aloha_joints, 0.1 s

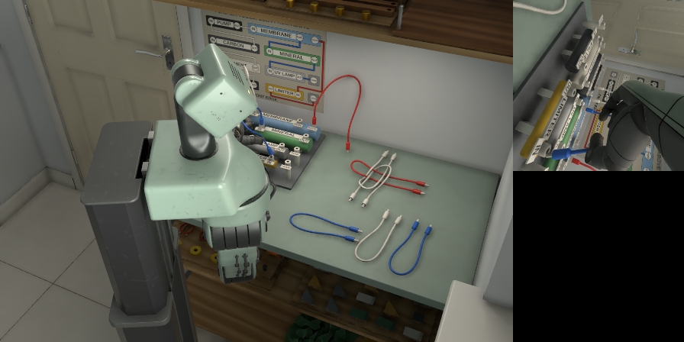R joints -95 23 105 -22 -64 -53, 129 689 152, 74 48 -48, -55 84 -1, 14, tips 22 33 129, 23 80 130, 8 52 89, -13 49 80. Torso joints 565. Base. Camera 136 -785 1249, -1 76 -65, 100 -3 -4
[-1.665, 0.396, 1.841, -0.390, -1.119, -0.932, 0.12, 0.022, 0.033, 0.129, 0.023, 0.080, 0.130, 0.008, 0.052, 0.089, -0.013, 0.049, 0.080, 0.565, 0.000, 0.000, 0.000]

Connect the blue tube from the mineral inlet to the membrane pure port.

[-1.747, 0.424, 1.756, -0.616, -1.144, -0.728, 0.12, 0.022, 0.033, 0.128, 0.023, 0.080, 0.130, 0.008, 0.052, 0.089, -0.013, 0.048, 0.080, 0.565, 0.000, 0.000, 0.000]
